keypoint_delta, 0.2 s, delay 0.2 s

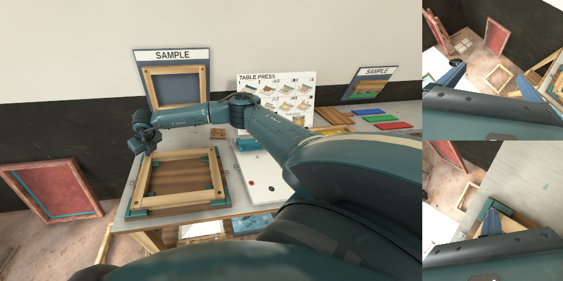R -269 448 436, -31 92 26, 64 0 77, 0. L -515 183 -97, -54 65 53, 75 9 66, 110. Base. Head -37 41. Camera 503, 0 66 75, 100 0 0

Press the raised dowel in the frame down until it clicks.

R501482501484502477520502520 L499500501501500500501500500 B500500500
